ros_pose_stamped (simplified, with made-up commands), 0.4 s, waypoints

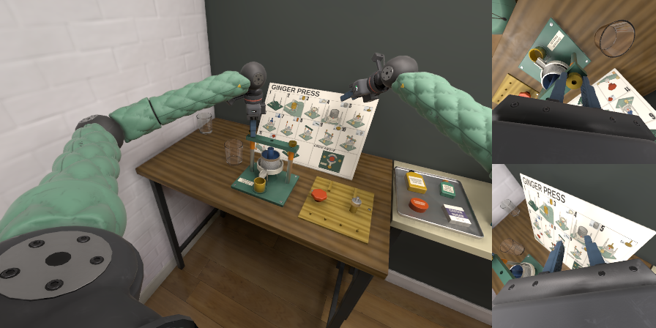R 1014 316 319, 42 68 -60, 85 -52 1, 39. L 746 562 200, 1 0 -100, 73 69 0, 27. Base. Head 41 35. Camera 133 65 610, 61 53 -58, 65 -76 0
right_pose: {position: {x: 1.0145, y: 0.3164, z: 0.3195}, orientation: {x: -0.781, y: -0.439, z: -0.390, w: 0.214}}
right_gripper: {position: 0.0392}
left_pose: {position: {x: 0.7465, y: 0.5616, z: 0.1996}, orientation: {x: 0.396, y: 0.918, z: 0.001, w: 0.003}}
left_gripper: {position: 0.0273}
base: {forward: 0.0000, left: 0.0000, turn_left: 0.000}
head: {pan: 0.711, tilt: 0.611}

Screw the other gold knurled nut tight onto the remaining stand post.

right_pose: {position: {x: 1.0141, y: 0.3168, z: 0.3197}, orientation: {x: -0.781, y: -0.443, z: -0.386, w: 0.212}}
left_pose: {position: {x: 0.7461, y: 0.5617, z: 0.1995}, orientation: {x: 0.727, y: 0.687, z: 0.002, w: 0.004}}
left_gripper: {position: 0.0202}
base: {forward: -0.0001, left: 0.0000, turn_left: 0.001}
